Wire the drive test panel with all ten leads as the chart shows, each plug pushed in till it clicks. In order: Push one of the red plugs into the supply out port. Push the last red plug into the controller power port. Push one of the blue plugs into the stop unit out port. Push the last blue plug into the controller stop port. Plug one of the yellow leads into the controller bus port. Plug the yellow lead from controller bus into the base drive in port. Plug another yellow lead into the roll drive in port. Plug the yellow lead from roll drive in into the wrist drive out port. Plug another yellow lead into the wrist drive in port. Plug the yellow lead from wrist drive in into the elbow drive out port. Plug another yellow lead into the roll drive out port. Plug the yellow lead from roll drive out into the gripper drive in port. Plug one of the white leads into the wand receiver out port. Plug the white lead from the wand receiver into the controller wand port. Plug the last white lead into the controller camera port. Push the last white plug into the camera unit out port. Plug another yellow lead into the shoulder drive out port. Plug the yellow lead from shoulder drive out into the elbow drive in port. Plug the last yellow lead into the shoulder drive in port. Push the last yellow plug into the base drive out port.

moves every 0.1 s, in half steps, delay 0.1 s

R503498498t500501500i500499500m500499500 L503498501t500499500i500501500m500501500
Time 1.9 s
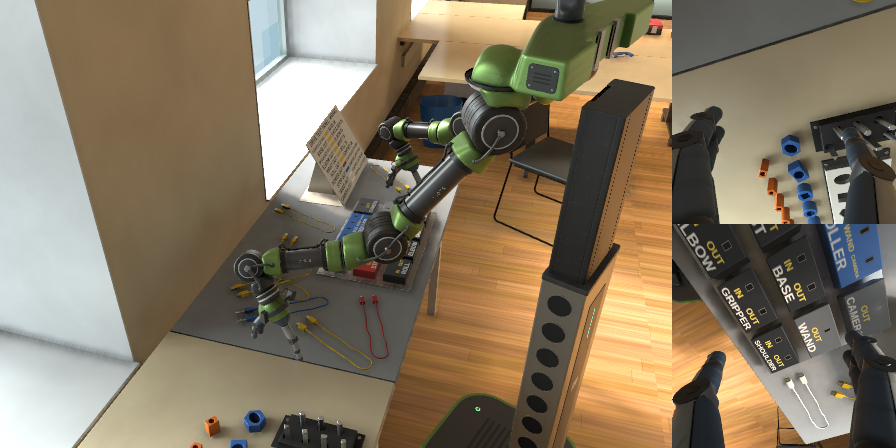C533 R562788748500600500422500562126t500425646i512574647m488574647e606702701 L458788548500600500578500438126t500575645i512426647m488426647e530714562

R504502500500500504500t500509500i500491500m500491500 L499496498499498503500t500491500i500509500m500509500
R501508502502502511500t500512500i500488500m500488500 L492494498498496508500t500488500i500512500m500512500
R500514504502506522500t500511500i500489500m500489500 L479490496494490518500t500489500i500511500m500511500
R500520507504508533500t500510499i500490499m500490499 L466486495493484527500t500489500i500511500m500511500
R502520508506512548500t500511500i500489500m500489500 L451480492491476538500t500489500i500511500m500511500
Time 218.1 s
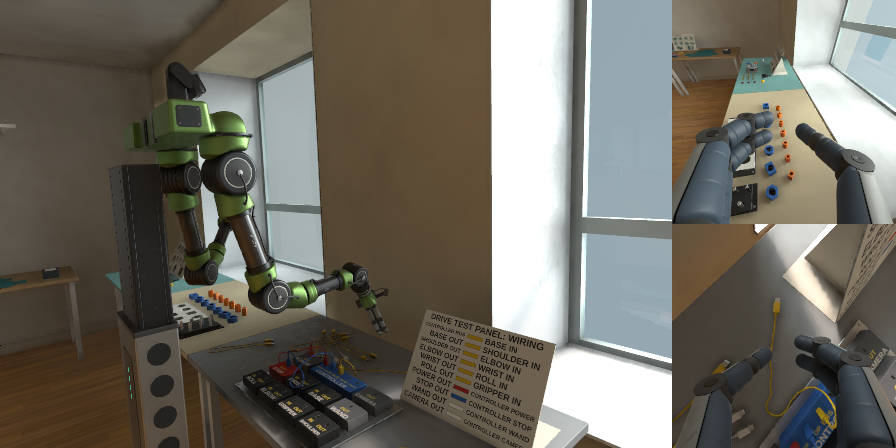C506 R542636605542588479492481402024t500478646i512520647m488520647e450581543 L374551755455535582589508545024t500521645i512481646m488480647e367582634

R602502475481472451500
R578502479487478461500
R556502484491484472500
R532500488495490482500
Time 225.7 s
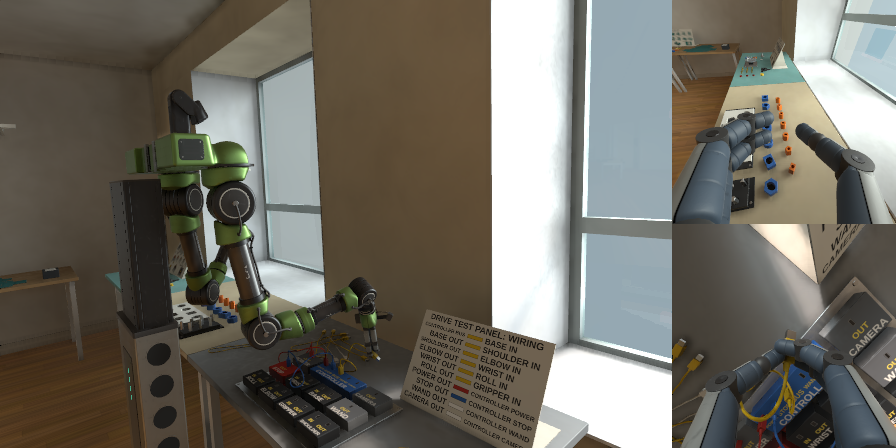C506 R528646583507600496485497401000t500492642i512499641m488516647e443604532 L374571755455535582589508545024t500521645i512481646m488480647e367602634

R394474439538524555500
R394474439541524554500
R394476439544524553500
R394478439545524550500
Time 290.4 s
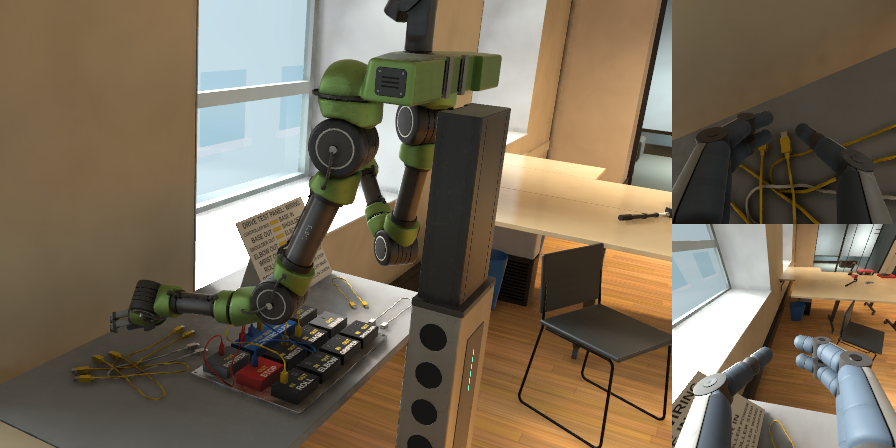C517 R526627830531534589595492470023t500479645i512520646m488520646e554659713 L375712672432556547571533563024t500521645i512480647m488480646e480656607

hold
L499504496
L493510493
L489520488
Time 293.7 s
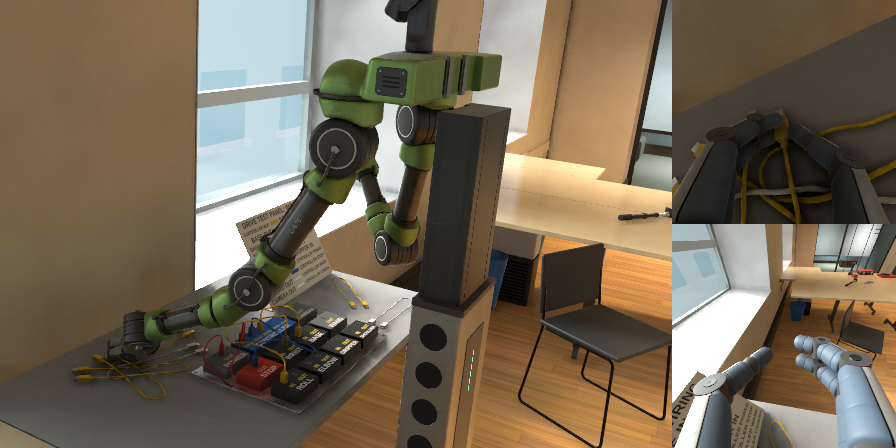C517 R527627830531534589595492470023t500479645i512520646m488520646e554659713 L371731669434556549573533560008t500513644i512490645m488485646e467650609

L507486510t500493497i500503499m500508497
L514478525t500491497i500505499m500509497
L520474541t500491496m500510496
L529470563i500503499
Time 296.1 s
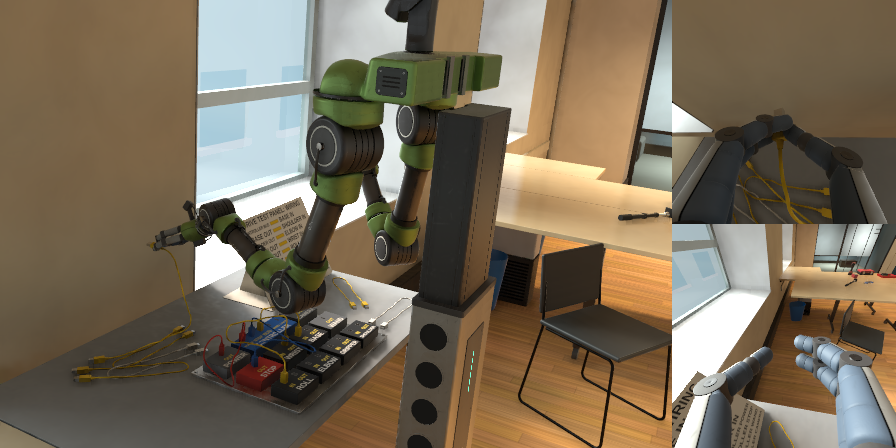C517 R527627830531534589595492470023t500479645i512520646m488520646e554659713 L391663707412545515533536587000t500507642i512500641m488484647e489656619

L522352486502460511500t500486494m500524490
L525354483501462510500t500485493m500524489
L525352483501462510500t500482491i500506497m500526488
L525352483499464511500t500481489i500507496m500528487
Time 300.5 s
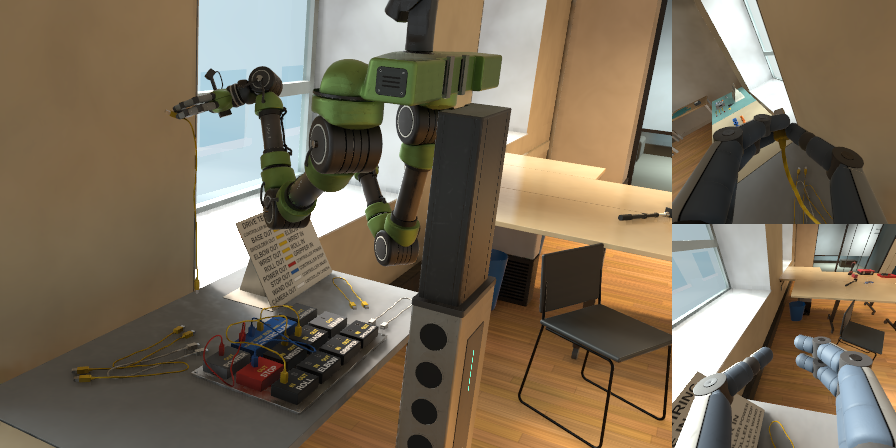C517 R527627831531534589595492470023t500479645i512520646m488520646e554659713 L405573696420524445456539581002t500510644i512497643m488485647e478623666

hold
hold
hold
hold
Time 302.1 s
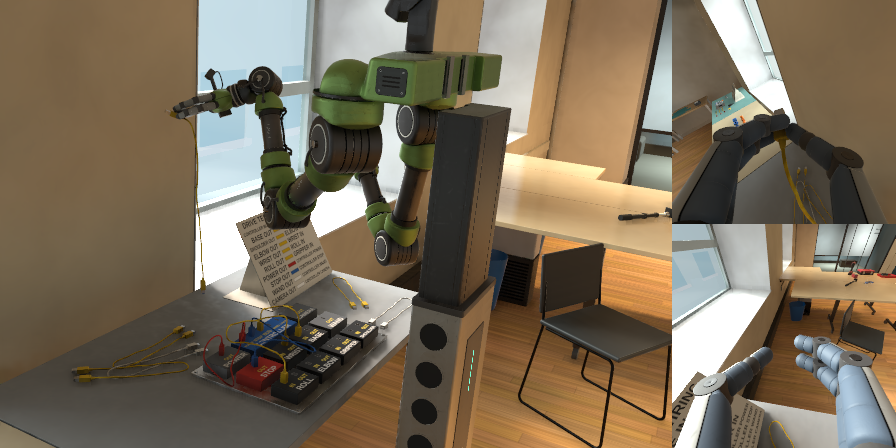C517 R527627831531534589595492470023t500479645i512520646m488520646e554659713 L405573696420524445456539581002t500510644i512497643m488485647e478623666

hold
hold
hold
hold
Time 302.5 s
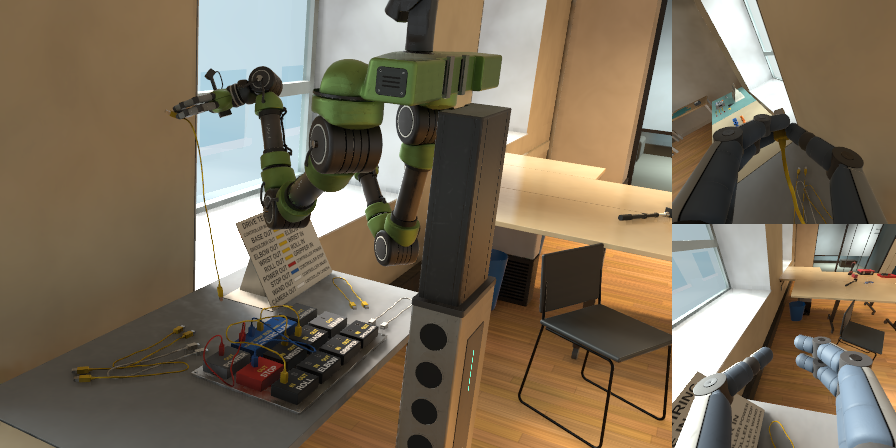C517 R527627831531534589595492470023t500479645i512520646m488520646e554659713 L405573696420524445456539581002t500510644i512497643m488485647e478623666

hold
L503502503501504499500
L505504512503510497500
L508510527503520495500
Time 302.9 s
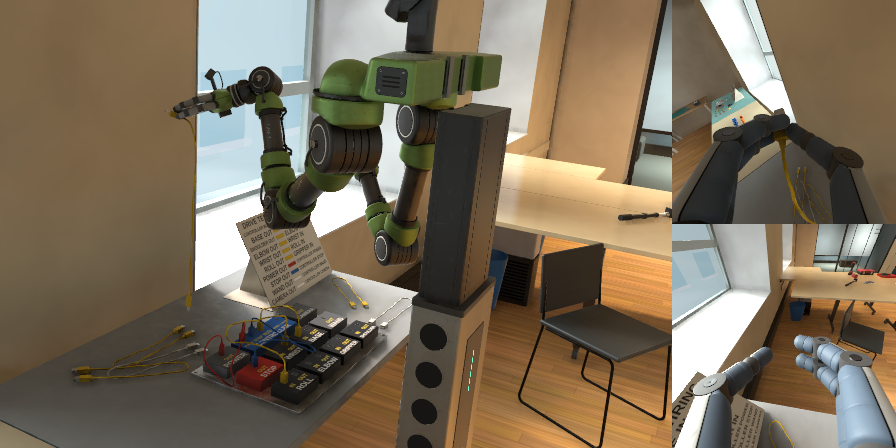C517 R527627831531534589595492470023t500479645i512520646m488520646e554659713 L405573697419524446457539582002t500510644i512497643m488485647e478623666

L512516543503530492500
L514522557506540489500
L517526568506546486500
L518528575506552486500
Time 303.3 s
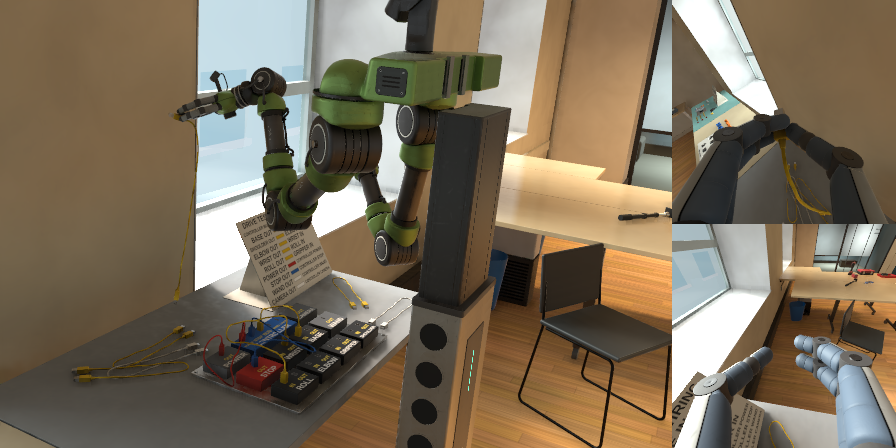C517 R527627831531534589595492470023t500479645i512520646m488520646e554659713 L407576704413529460472538588002t500510644i512497643m488485647e480624666

L517530579505556485500
L515530580504556483500t500491497i500501500m500517493
L515530580504556483500t500489495i500503498m500519491
L515530580501556483500t500486493i500505497m500521490
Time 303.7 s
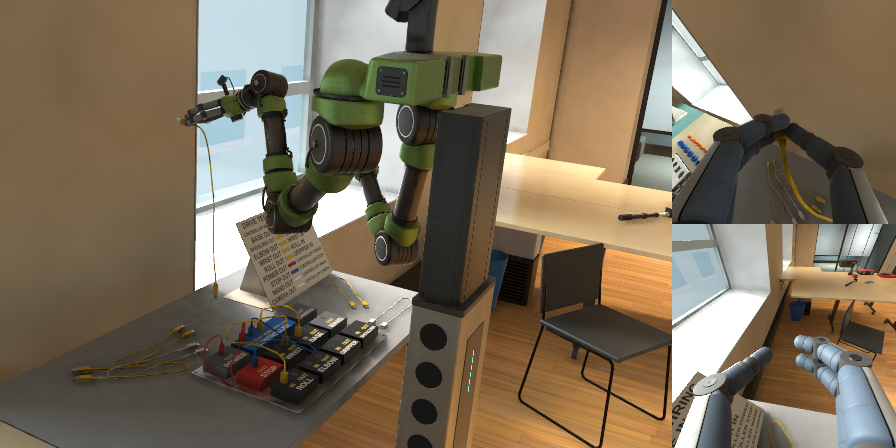C517 R527627830531534589595492470023t500479645i512520646m488520646e554659713 L409581718408537487502537593002t500510644i512498643m488485647e480625665

L517530582501556483500t500483492i500507497m500523489
L515530580499556484500t500481491i500507497m500525488
L515530580498556483500t500479489i500508496m500527486
L514530582498556483500
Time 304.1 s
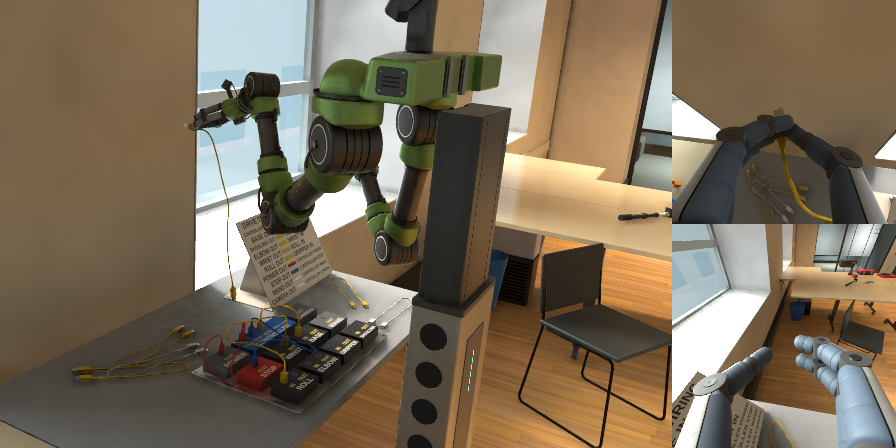C517 R527627831531534589595492470023t500479645i512520646m488520646e554659713 L412586732412545514532536588000t500509643i512501641m488485647e477625664

L514532579495554483500i500507496m500528486
L516542566494546481500
L521554548491534478500
L527570519490516474500
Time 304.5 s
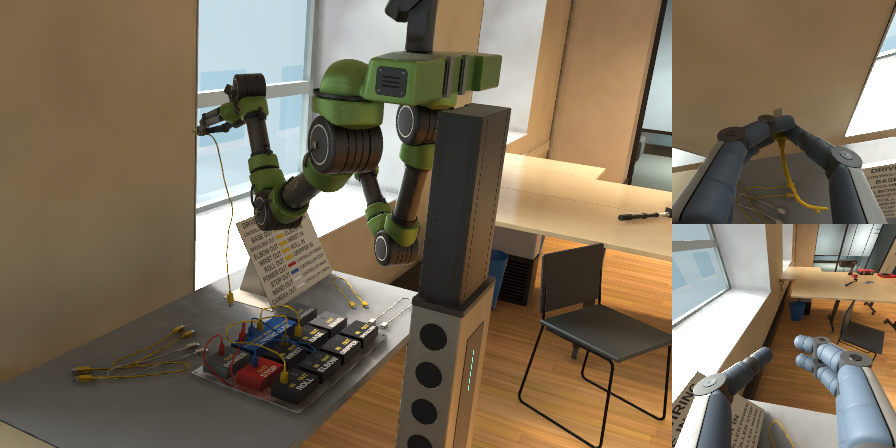C517 R527627831531534589595492470023t500479645i512520646m488520646e554659713 L414592745424554535558534574000t500509643i512502641m488485647e473623664

L533586492487498471500
L537600467488482468500t500485493i500503499m500524489
L541608450485470465500t500491496i500498501m500520491
L545610439485464462500t500494498i500496502m500517493
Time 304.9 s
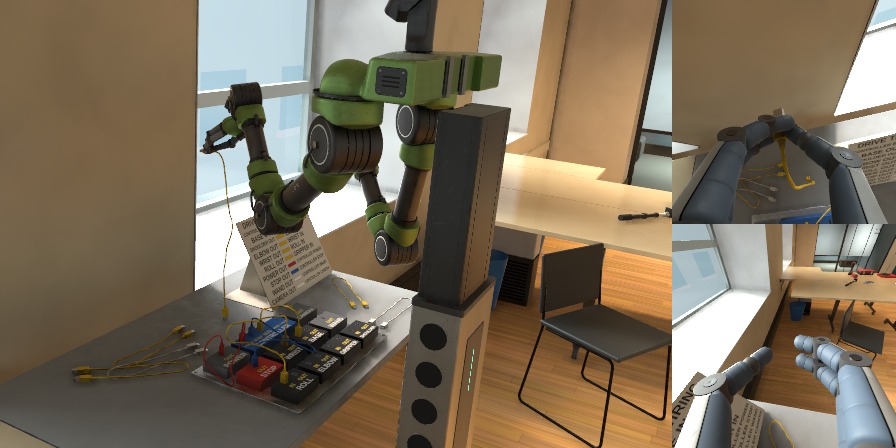C517 R527627831531534589595492470023t500479645i512520646m488520646e554659713 L419606744433567531563529572000t500509644i512502641m488485647e474625662

L546606435487460461500
L548596433488460460500
L546586435491460460500
L548576433492460458500
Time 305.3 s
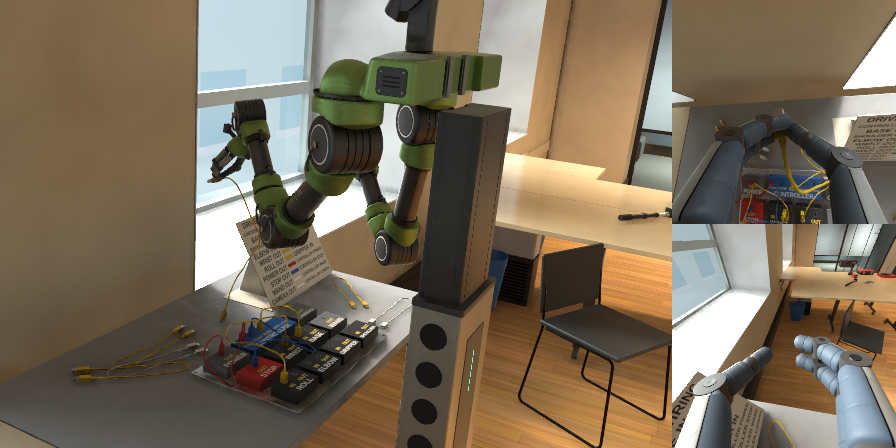C517 R527627830531534589595492470023t500479645i512520646m488520646e554659713 L426623734444582513552522583001t500510644i512499643m488485647e478632657

L546574432494460457500
L546568432497462457500
L546568432498462459500
L547568429501462459500
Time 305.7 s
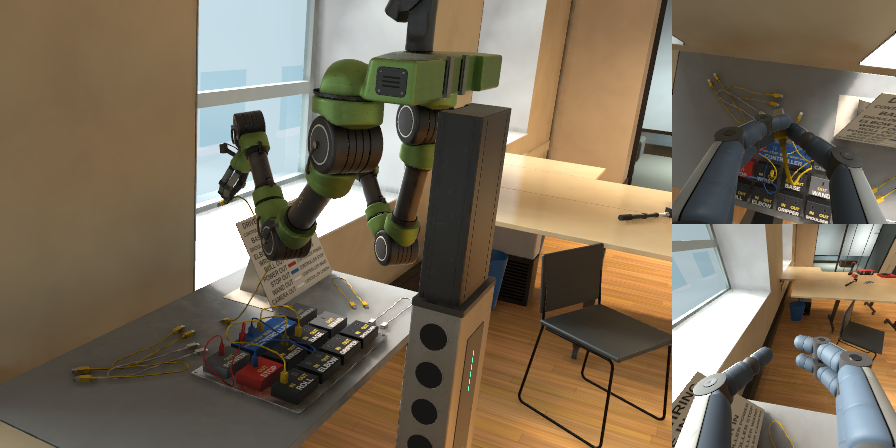C517 R527627831531534589595492470023t500479645i512520646m488520646e554659713 L434635724463593500537515592002t500510644i512498643m488485647e479638652

L547570429502460458500
L547568429505460458500
L547568429508460458500
L548568428511462458500
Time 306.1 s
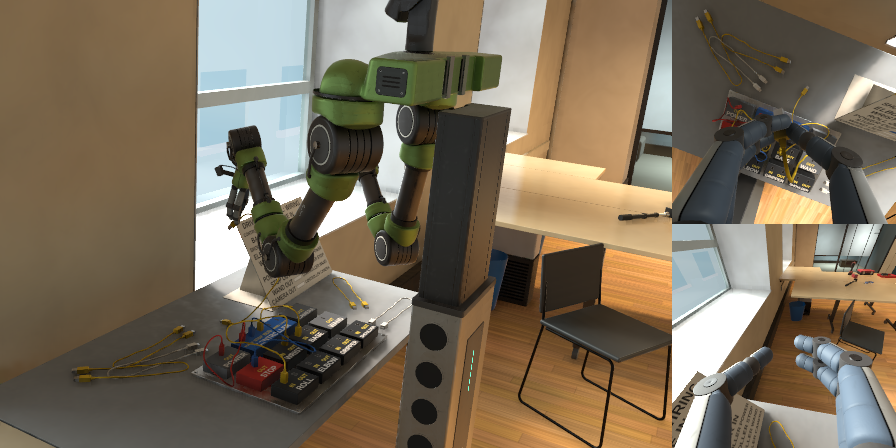C517 R527627831531534589595492470023t500479645i512520646m488520646e554659713 L442647713485599496519507598002t500510644i512498643m488485647e481644643

L548570428514460458500
L549570426515460460500
L546566432516462464500
L534548448511474474500
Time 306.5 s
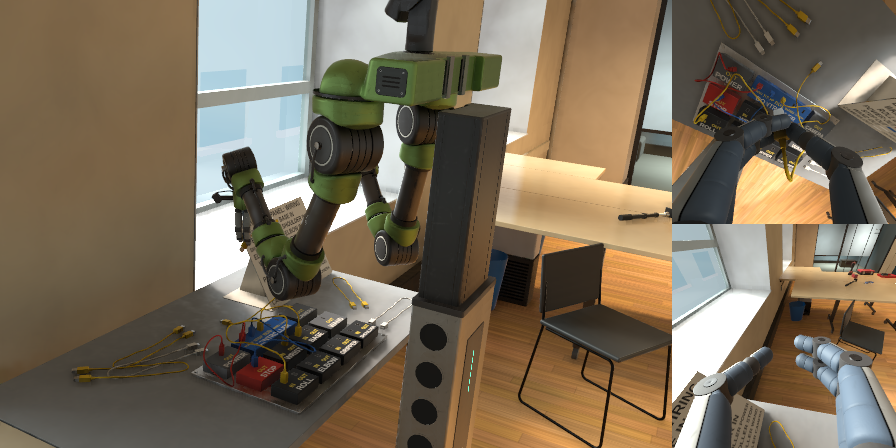C517 R527627830531534589595492470023t500479645i512520646m488520646e554659713 L450658703507600503498497600002t500510644i512498643m488485647e486653629

hold
hold
hold
hold
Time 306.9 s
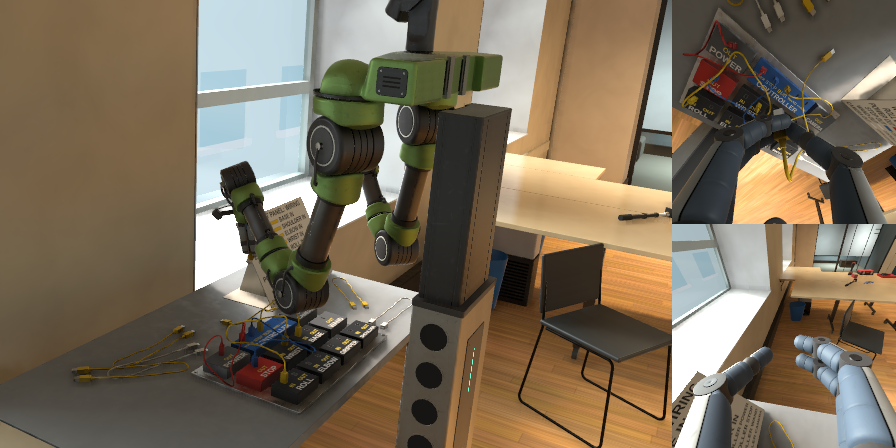C517 R527627830531534589595492470023t500479645i512520646m488520646e554659713 L453662698515598508489494599002t500510644i512498643m488485647e491657620

hold
hold
L517522474508486491500
L533546449515474478500t500491496m500516493
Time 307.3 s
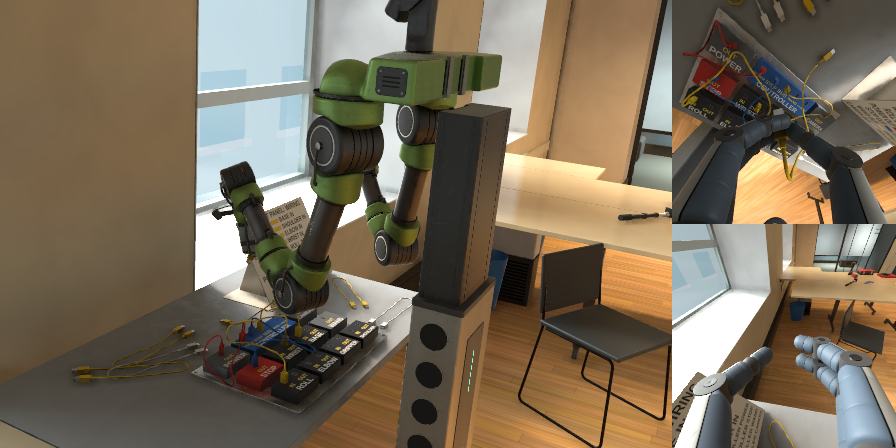C517 R527627831531534589595492470023t500479645i512520646m488520646e554659713 L453662698516598508489494599002t500510644i512498643m488485647e491657620

L545566433522464470500
L549568426525462467500
L552572424526462469500
L552574424529462469500
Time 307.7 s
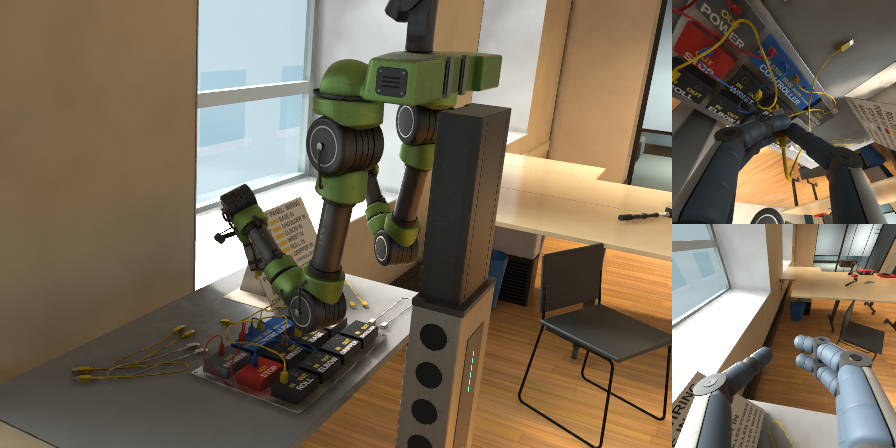C517 R527627830531534589595492470023t500479645i512520646m488520646e554659713 L460672689527594522470487595001t500510644i512498643m488485647e501660606

L554576425530460471500
L554576428530460473500
L548580436527466479500
L540588446519472486500
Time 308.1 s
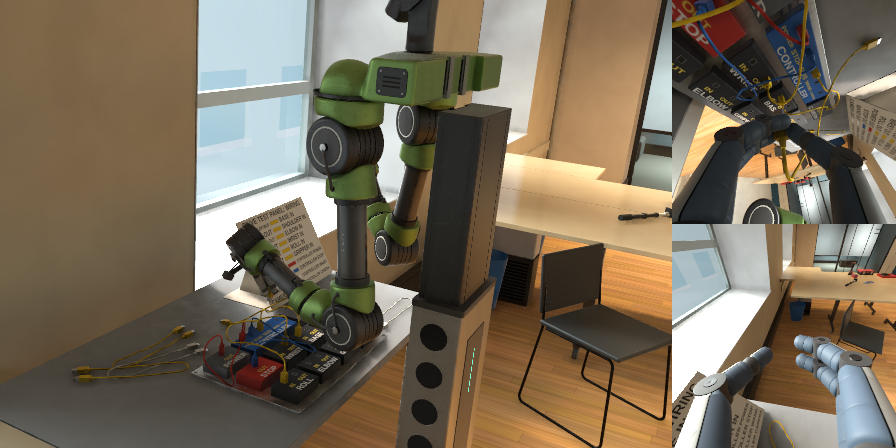C517 R527627830531534589595492470023t500479645i512520646m488520646e554659713 L468684678535583543449479583001t500510644i512498643m488485647e520660588

L529598461510480493500
L520606474501486499500
L511604488496492501500
L506596495493496504500
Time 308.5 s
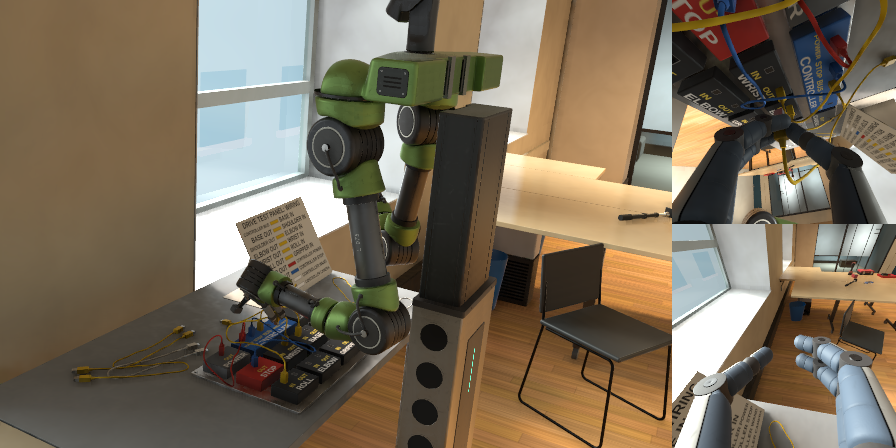C517 R527627830531534589595492470023t500479645i512520646m488520646e554659713 L472699673533579551439477576001t500510644i512498643m488485647e533656579

L503576497493498504500t500490496i500501500m500517493
L503554497494500505500
L503532497t500491497m500516494
Lt500490495i500499500m500514495
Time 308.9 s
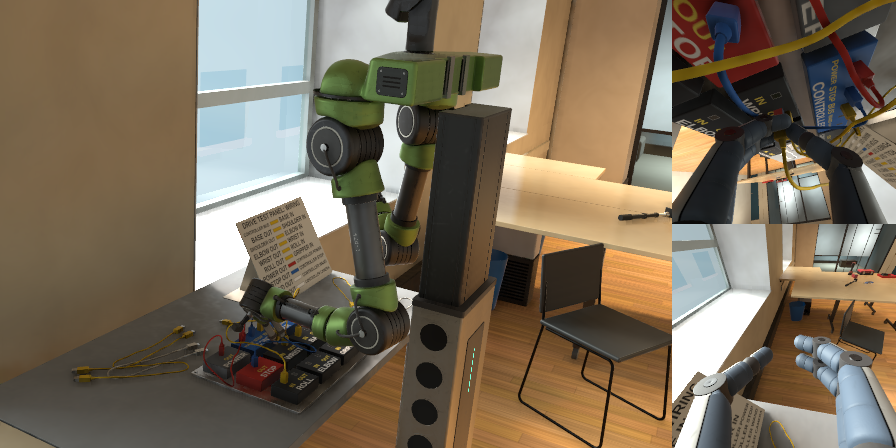C517 R527627830531534589595492470023t500479645i512520646m488520646e554659713 L473711672531582549438478576001t500510644i512499643m488485647e533656578

hold
Lt500489495i500499500
hold
hold
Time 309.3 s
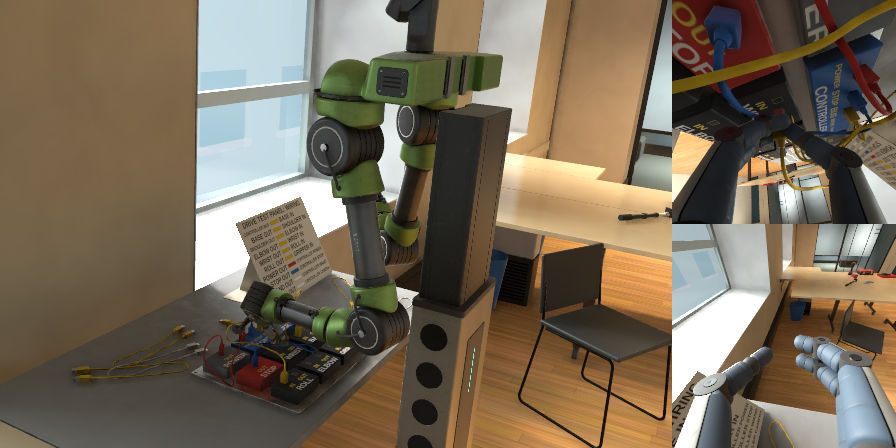C517 R527627830531534589595492470023t500479645i512520646m488520646e554659713 L473712672531582548439478576001t500509644i512498643m488484648e532656578

hold
hold
L501498499
L500498500
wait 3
L500502497499502499500
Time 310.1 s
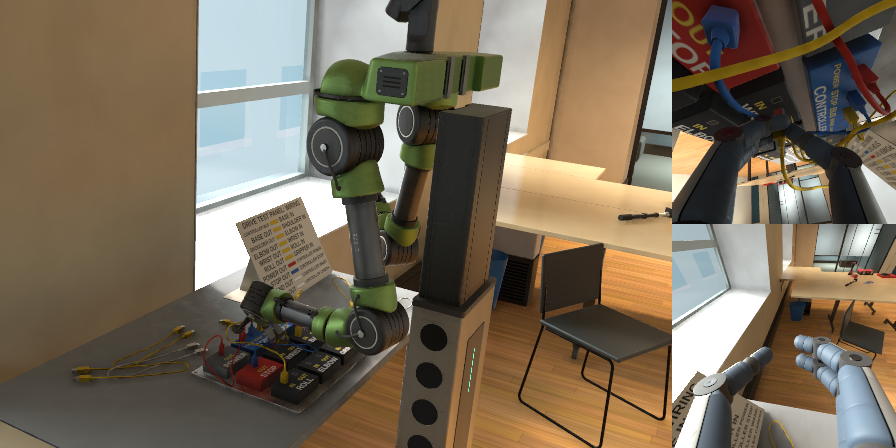C517 R527627830531534589595492470023t500479645i512520646m488520646e554659713 L473712673531582548439478576001t500509644i512498643m488484648e532656578

L497504497497502497500
L493508495496504493500
L489512494493506490500
L489512494493506490500
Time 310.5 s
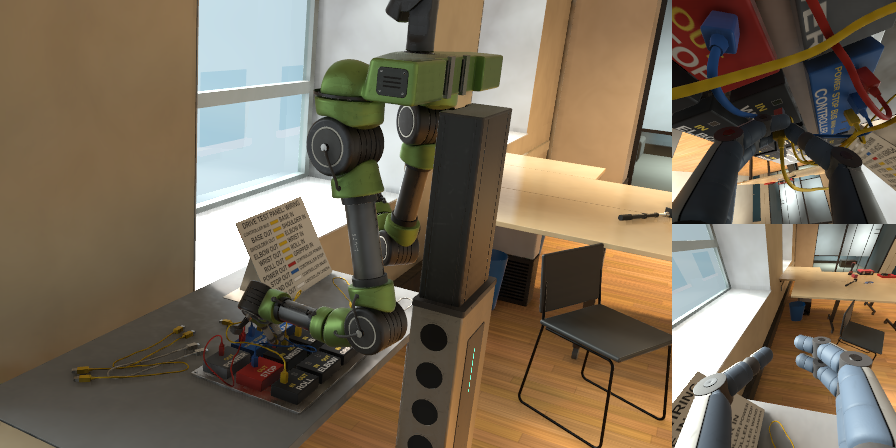C517 R527627830531534589595492470023t500479645i512520646m488520646e554659713 L472713672533582546439481577001t500509644i512498643m488484648e531657579

L490510495495506491500
L497508497
L503508500
L507508502
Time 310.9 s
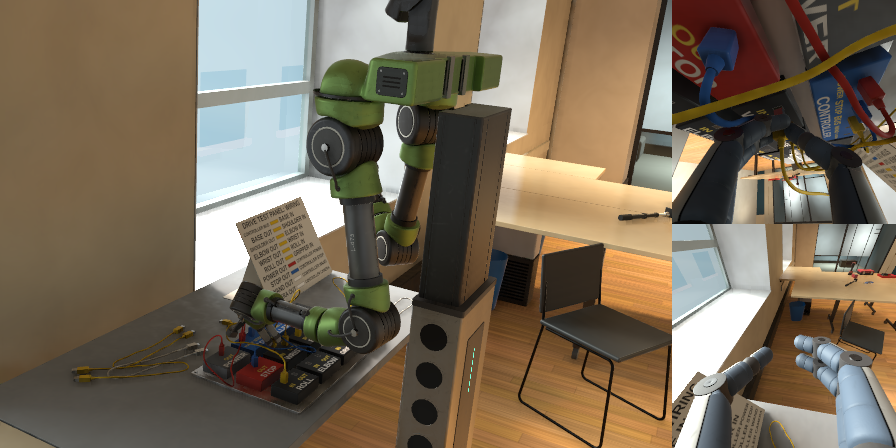C517 R527627830531534589595492470023t500479645i512520646m488520646e554659713 L471715672538582543441486579001t500509644i512498643m488484648e529658582

L508508503
L508506503
L507504505
L504504502
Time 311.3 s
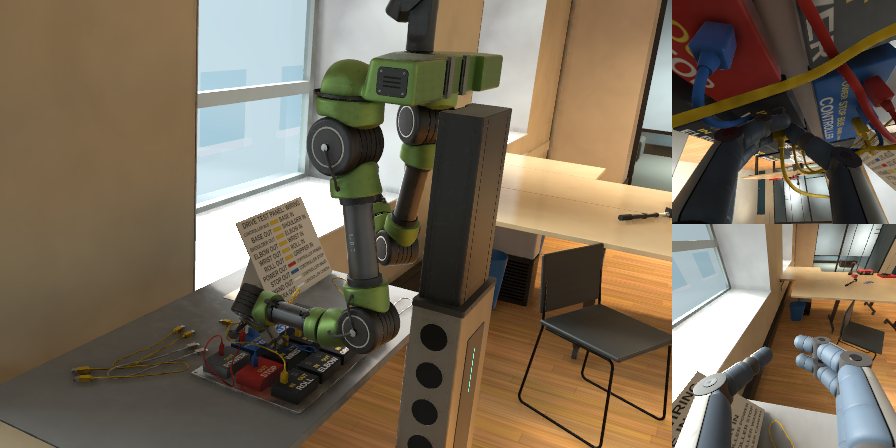C517 R527627830531534589595492470023t500479645i512520646m488520646e554659713 L472716672538582543441486580001t500509644i512498643m488484648e528658582

hold
L500504497
Lt500488494i500503499m500517493
Lt500485493i500505498m500520492
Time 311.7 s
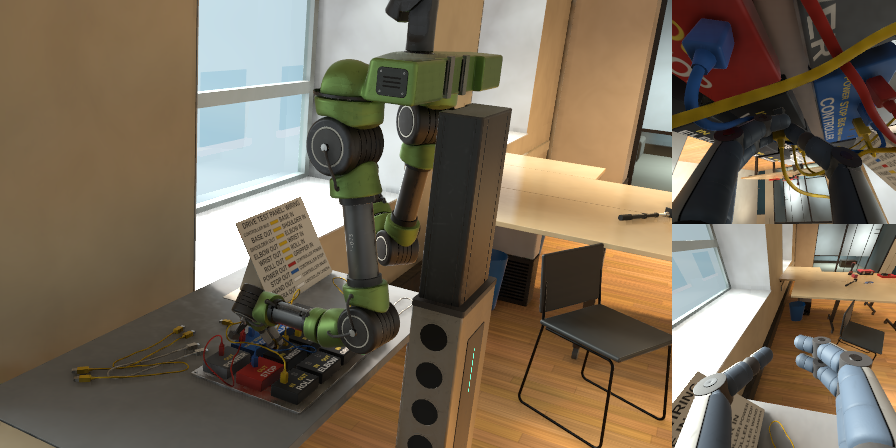C517 R527627830531534589595492470023t500479645i512520646m488520646e554659713 L472717673538582543441486579001t500509644i512498643m488484648e528658582

Lt500483491i500507497m500522491
L500502500t500481490i500508497m500524490
Lt500479488i500509496m500526489
Lt500478487i500509495m500527488
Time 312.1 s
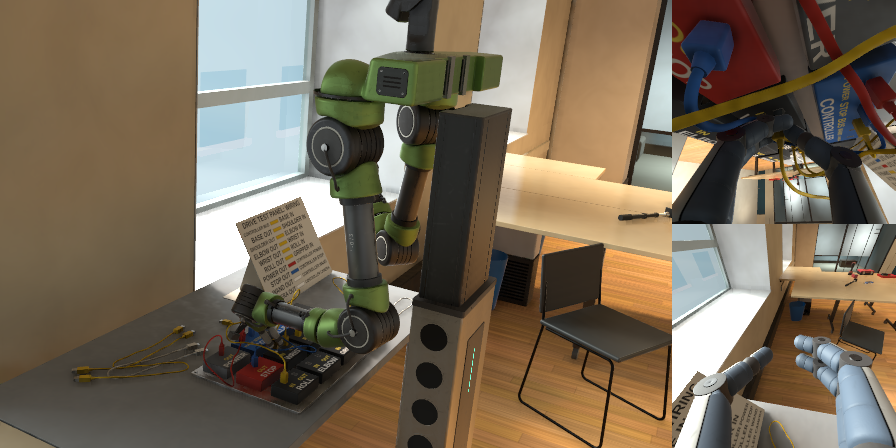C517 R527627830531534589595492470023t500479645i512520646m488520646e554659713 L472717673538582543441486579000t500508643i512501642m488484648e528658582

hold
L501504499
L501512499500502500500
L501520499500506500500
L501526499500508500500
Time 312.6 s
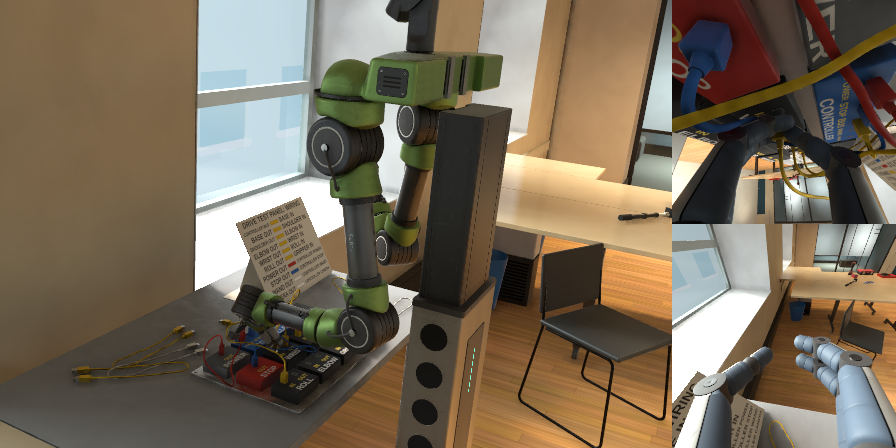C517 R527627830531534589595492470023t500479645i512520646m488520646e554659713 L472717673539582543441486580000t500507643i512502641m488483648e528658582

L501528499499508501500
L503524500
L501520499
hold
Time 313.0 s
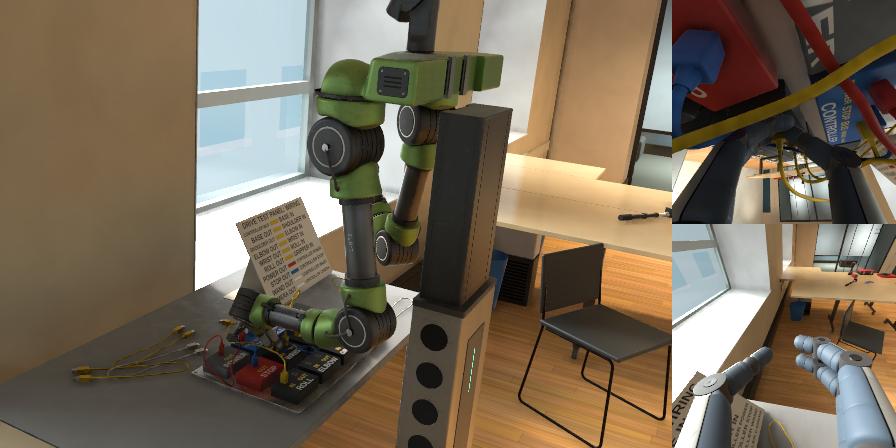C517 R527627830531534589595492470023t500479645i512520646m488520646e554659713 L472719673541581542444486582000t500506642i512502641m488483648e526659584

L503514497
L503514497
L503516497
hold
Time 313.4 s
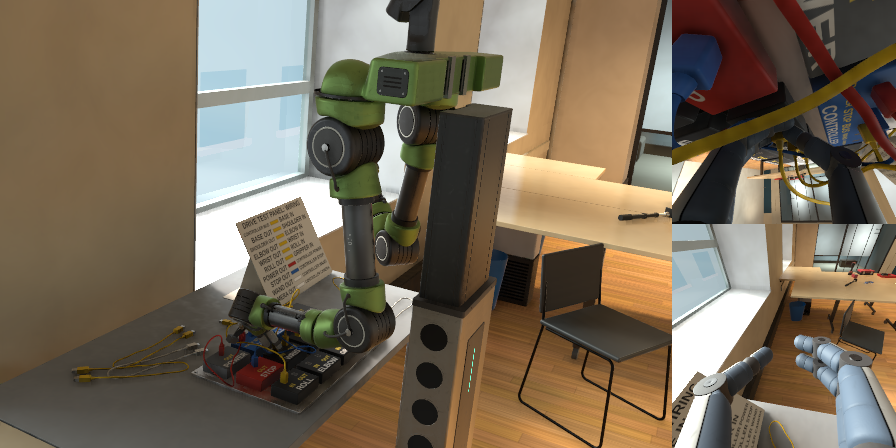C517 R527627830531534589595492470023t500479645i512520646m488520646e554659713 L472720673541581541445486582000t500506642i512502641m488483648e526659584

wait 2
L501502499500500500500t500482490i500506497m500526489
L503504497t500493497i500497501m500516494
Lt500505502i500487504m500505498
Lt500510504i500484505m500501499
L500500494t500516503i500481504m500497498
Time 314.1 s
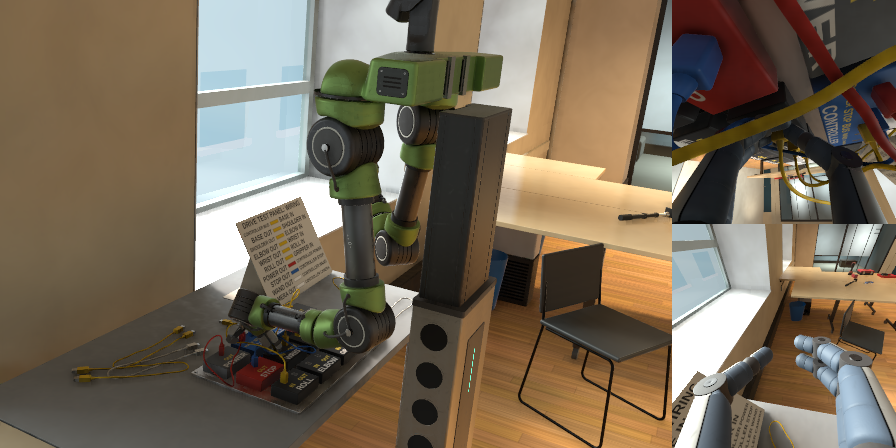C517 R527627830531534589595492470023t500479645i512520646m488520646e554659713 L472720673541581542444486582002t500509643i512497643m488483648e526659584

L499490490t500514502i500480504m500497498
L493478480t500506500i500482503m500497498
L489466472i500485503
L483446466t500498500m500500501
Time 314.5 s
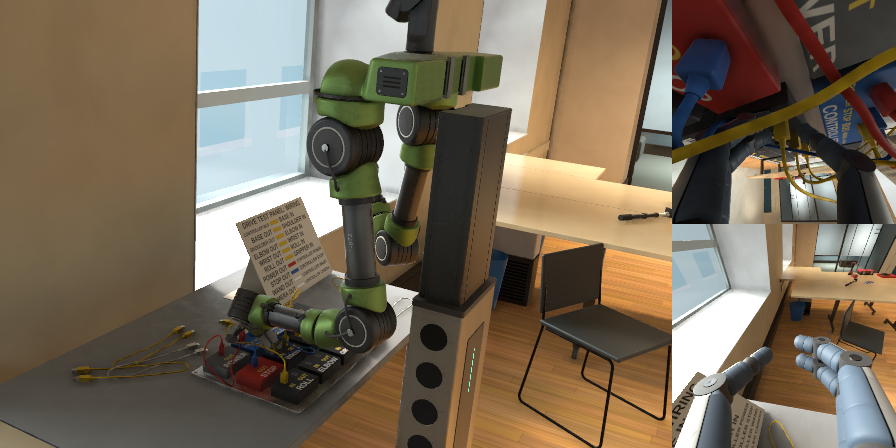C517 R527627831531534589595492470023t500479645i512520646m488520646e554659713 L471718672541581541444486582027t500523646i512478647m488479646e527659584

L483428466m500501501
L485410471499502501500i500499500
L487400482496504504500i500502500
L487400501491510508500i500504499
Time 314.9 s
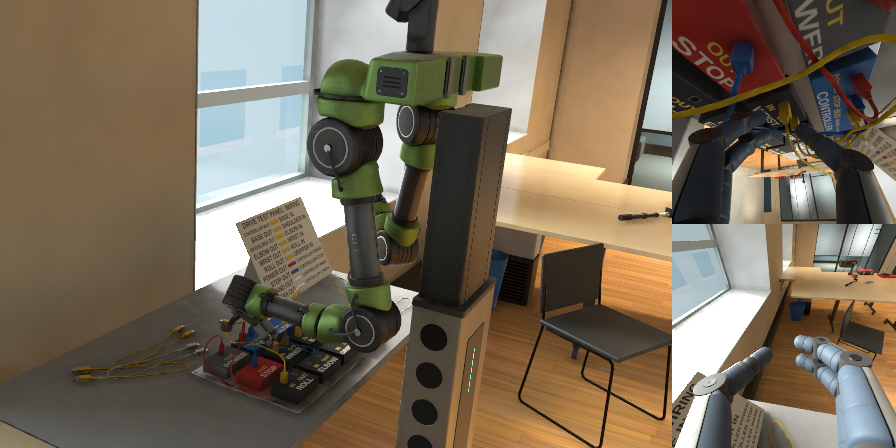C517 R527627830531534589595492470023t500479645i512520646m488520646e554659713 L469707667540582541445486582028t500521646i512472648m488480647e529658584

L488412519485518513500i500507499
L484436536476528521500
L480458550471536528500
L475476560467542535500i500502500
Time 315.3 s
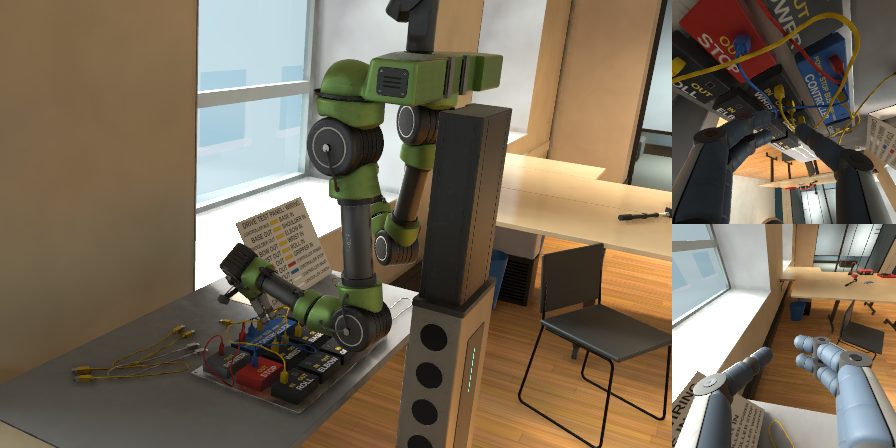C517 R527627830531534589595492470023t500479645i512520646m488520646e554659713 L466695670537588530454489588025t500521646i512478647m488480647e524659586

L475486565467544541500
L475492568469546544500
L476494567471546545500
L476494567473546548500
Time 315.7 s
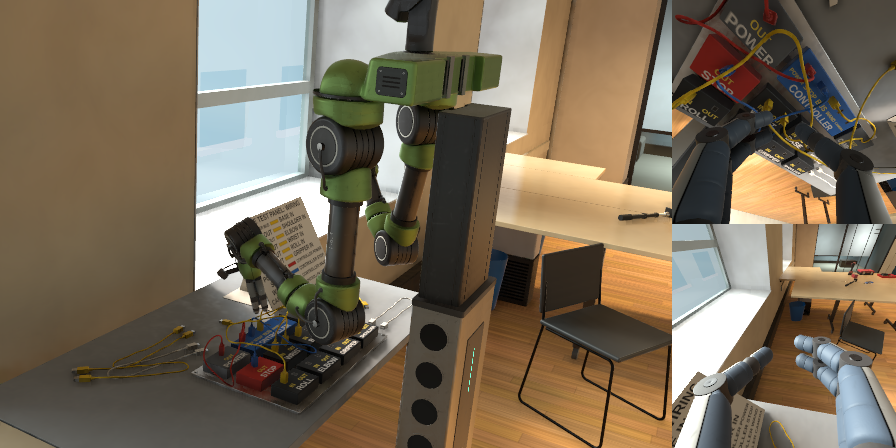C517 R527627830531534589595492470023t500479645i512520646m488520646e554659713 L462693679521598506478499598024t500521646i512479647m488480647e511661595

L478494565476546548500
L478496565479546551500
L479498564482546551500
L478504565487546552500
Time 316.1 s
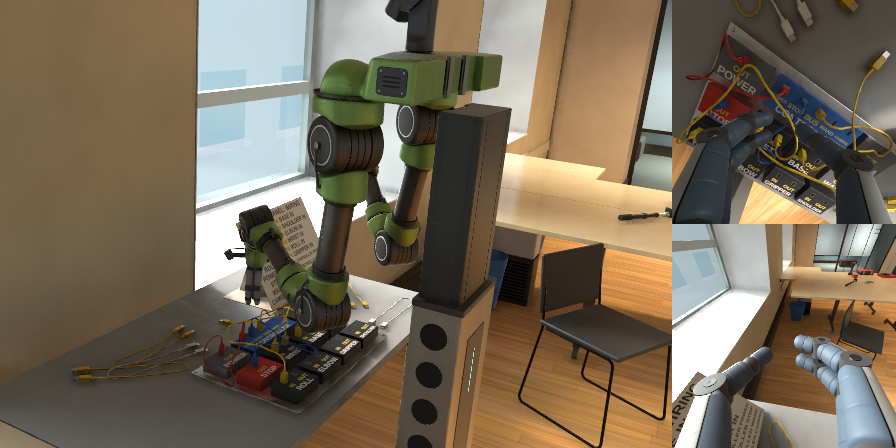C517 R527627830531534589595492470023t500479645i512520646m488520646e554659713 L457693690494599490502510599024t500521646i512480647m488480647e504661606

L476510567491548551500
L473522569494552548500
L472532573497554545500
L467542577502558541500
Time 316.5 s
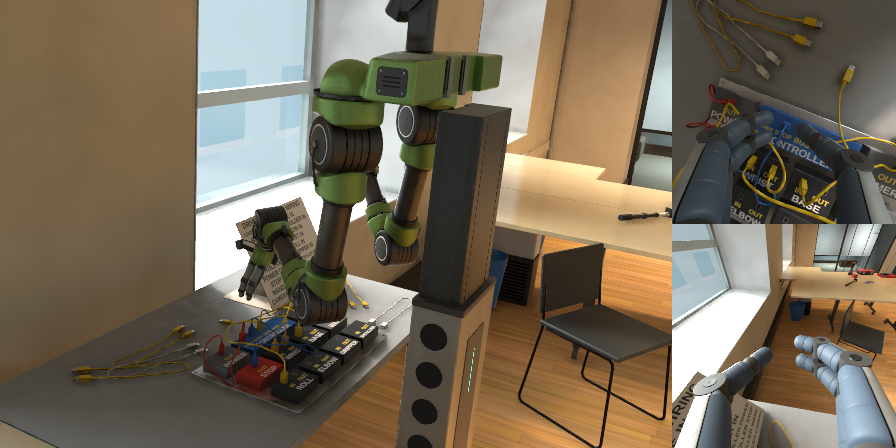C517 R527627831531534589595492470023t500479645i512520646m488520646e554659713 L452695701465593490524519595024t500521646i512480647m488480647e502660612

L464550580506560540500
L463556579509562537500
L463558579514562536500
L464560577517560534500
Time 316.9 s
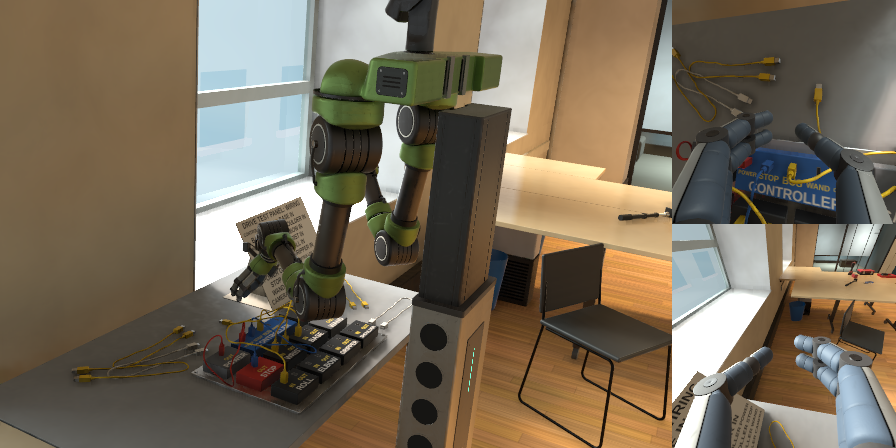C517 R527627831531534589595492470023t500479645i512520646m488520646e554659713 L446702714445583507549525584024t500521646i512480647m488480647e502659615

L465562572517556531500
L468564561517548525500
L473560548514540519500
L481552530511526512500
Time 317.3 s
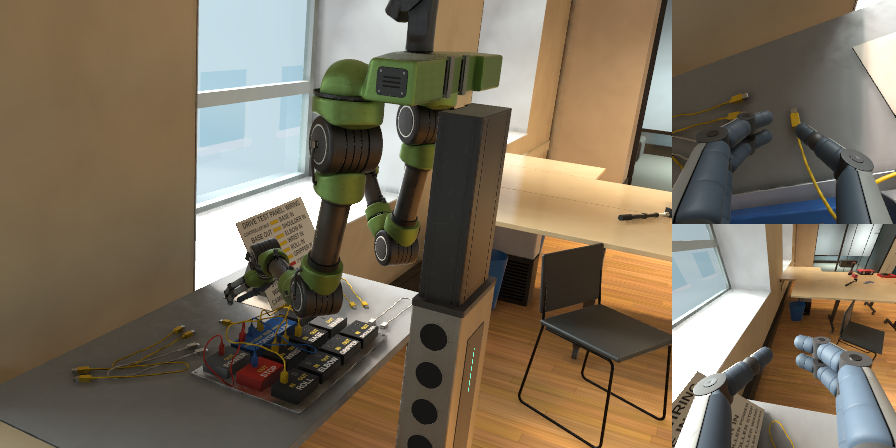C517 R527627830531534589595492470023t500479645i512520646m488520646e554659713 L441712726438572530567529568024t500521646i512480647m488480647e500658618

L489540515507516507500
L496524504
hold
L500504497
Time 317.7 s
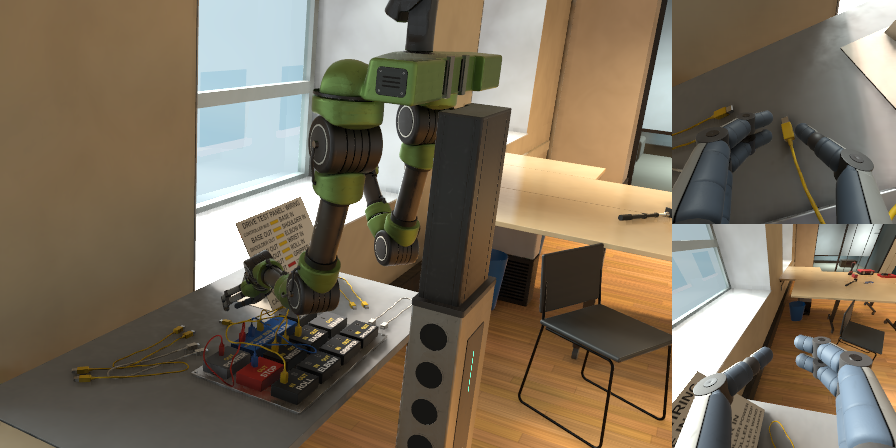C517 R527627831531534589595492470023t500479645i512520646m488520646e554659713 L439718730438568538572530563024t500521646i512480647m488480647e498658620

hold
hold
hold
L499508499
L494518500
